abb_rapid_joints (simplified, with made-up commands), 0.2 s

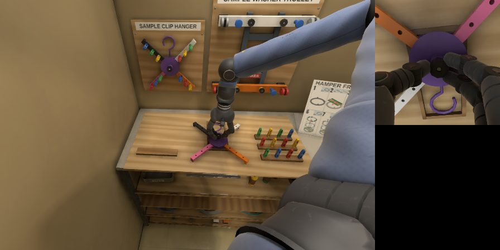R joints -45 115 22 118 -59 3 88, 594 -544 894, 1 0 -100, 71 71 1, 17, tips 0 -21 176, 15 19 177, -15 19 178. Torso joints 722. Base. Head -32 41. Camera 137 -67 1545, 63 -39 -67, -53 -85 -1
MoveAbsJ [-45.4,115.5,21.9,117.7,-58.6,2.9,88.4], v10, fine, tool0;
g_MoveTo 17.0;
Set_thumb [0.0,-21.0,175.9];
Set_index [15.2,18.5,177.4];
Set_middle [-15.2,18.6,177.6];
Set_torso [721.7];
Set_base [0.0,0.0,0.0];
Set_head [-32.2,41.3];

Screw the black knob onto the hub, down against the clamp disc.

MoveAbsJ [-45.6,115.4,22.0,117.6,-58.6,2.8,90.7], v10, fine, tool0;
g_MoveTo 2.1;
Set_thumb [0.0,-3.9,169.3];
Set_index [15.2,5.8,173.1];
Set_middle [-15.2,4.4,172.4];
Set_base [-0.1,0.0,0.0];
